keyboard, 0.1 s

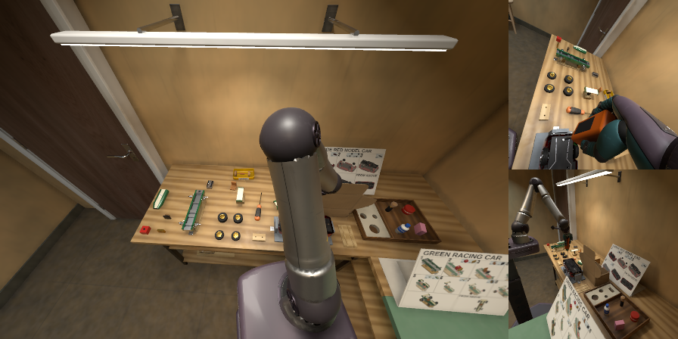R 151 653 403, 1 100 -1, -83 1 56, 36, tips 16 19 124, 21 70 125, 4 70 125, -12 66 122, -28 103 103. Base. Camera 926, 0 73 68, 100 0 0

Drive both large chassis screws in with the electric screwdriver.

> f3 x15
